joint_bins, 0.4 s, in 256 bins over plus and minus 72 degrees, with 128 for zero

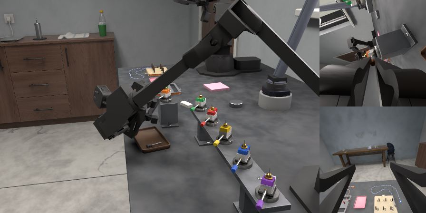R joints -101 -67 148 87 109 101, 253 -485 1126, 99 13 -11, 13 -99 -6, 66. L joints 21 47 83 79 100 -62, 400 128 890, -58 -82 -3, 31 -18 -93, 7. Camera 438 882 1167, -6 -93 -36, -100 8 -3

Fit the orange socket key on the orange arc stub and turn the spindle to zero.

128 128 128 128 128 128 255 128 128 128 128 128 75 8
